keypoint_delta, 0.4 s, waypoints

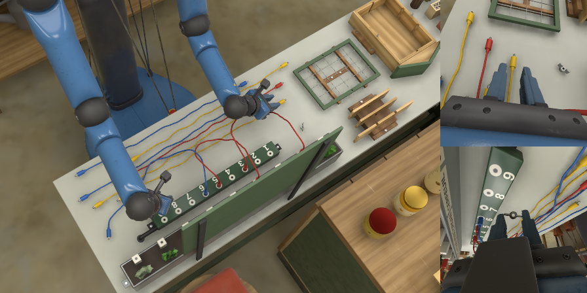R -91 1514 434, 21 90 37, -93 6 37, 29. L 269 1563 796, 64 64 42, 55 0 -83, 26. Base. Camera 1620, 5 93 37, 100 -6 0

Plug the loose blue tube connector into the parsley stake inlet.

R557481530461522449463521415 L500500500 B500500500
